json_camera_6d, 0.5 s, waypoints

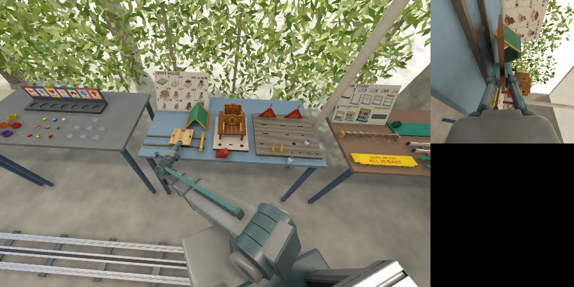R -242 7 1095, 23 -66 71, 4 -73 -69, 8. Base. Camera 909, 0 -61 -79
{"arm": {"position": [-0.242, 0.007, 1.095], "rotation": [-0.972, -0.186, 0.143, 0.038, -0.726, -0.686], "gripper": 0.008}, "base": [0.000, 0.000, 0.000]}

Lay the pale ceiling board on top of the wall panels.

{"arm": {"position": [-0.227, -0.069, 1.005], "rotation": [-0.972, -0.184, 0.145, 0.033, -0.721, -0.693], "gripper": 0.000}, "base": [0.000, 0.000, 0.000]}
